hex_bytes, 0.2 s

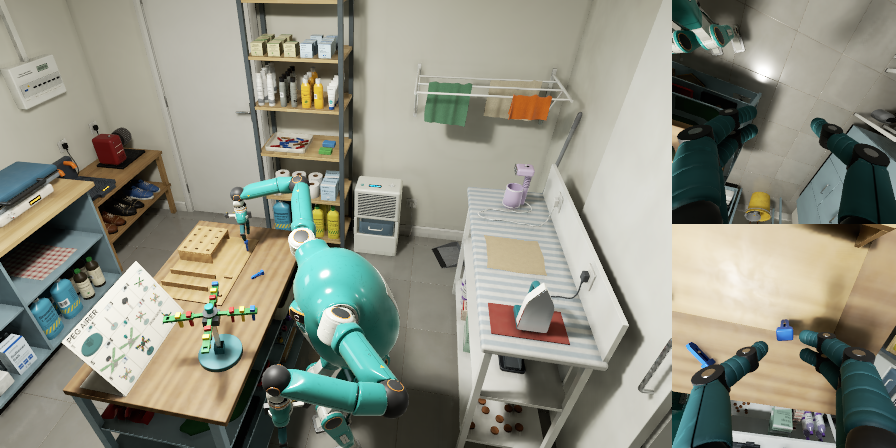R -473 1268 1698, 1 100 -1, -6 1 100, 34, tips 0 -26 146, 12 25 147, -12 25 147. L -164 1159 634, -1 100 -1, 13 -1 -99, 59, tips 0 39 145, 12 -37 146, -12 -37 146. Base. Camera 2201, -1 58 81, 100 2 0

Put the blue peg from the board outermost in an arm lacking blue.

80480584F7F27FE800BA780080080080080080080080080080080080080080080086C800800800800800800800800800800800800
